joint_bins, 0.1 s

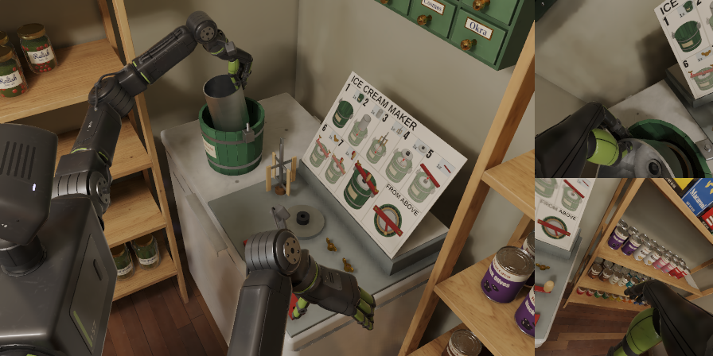R joints 101 25 -76 98 -113 95 -111, 523 -51 1113, 0 0 -100, 100 0 0, 96, tips 15 -12 123, 21 106 124, 4 106 125, -13 107 122, -28 104 102. L joints 11 93 16 69 77 -82 12, 383 697 1112, -2 -5 -100, -82 -57 4, 0, tips 15 -39 124, 21 -50 126, 4 -52 124, -12 -48 121, -27 -49 109. Torso joints 405. Base. Camera 384 -481 1852, 5 72 -69, 100 -7 0

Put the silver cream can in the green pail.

128 128 128 128 128 128 128 255 128 128 128 128 128 128 128 128 128 128 128 128 128 128 128 124 110 145 134 108 122 124 1 128 128 128 128 128 128 128 128 128 128 128 128 128 128 128 128 128 128 128
